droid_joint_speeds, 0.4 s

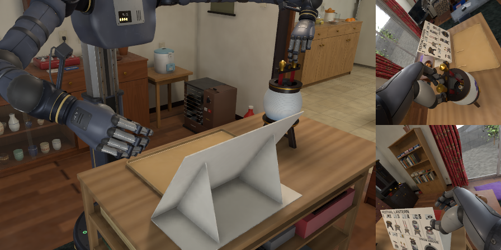R joints 37 52 -21 66 -71 52 -172, 656 -381 325, 18 86 -48, 98 -20 1, 34, tips 15 23 125, 21 71 125, 4 71 125, -12 72 122, -28 74 109. L joints 90 62 -94 65 127 -75 -76, 571 403 331, 0 1 -100, -28 96 1, 22, tips 15 -27 124, 25 -62 126, 5 -66 125, -10 -43 56, -22 -42 51. Torso joints 839. Base. Camera 1157 -756 618, -64 65 -41, 71 70 1

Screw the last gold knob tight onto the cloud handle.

[0.02, 0.00, -0.03, -0.02, 0.02, 0.00, -0.01, 0.64, 0.000, 0.000, 0.000, 0.000, 0.000, 0.000, 0.000, 0.000, 0.000, 0.000, 0.000, 0.000, 0.000, 0.000, 0.000, 0.30, 0.41, -0.36, 0.93, -0.99, 1.01, 2.28, 0.67, 0.000, 0.002, 0.002, -0.003, -0.015, 0.000, 0.003, -0.005, 0.000, 0.001, 0.009, 0.022, 0.000, 0.005, 0.017, -0.004, 0.000, 0.000, 0.000]
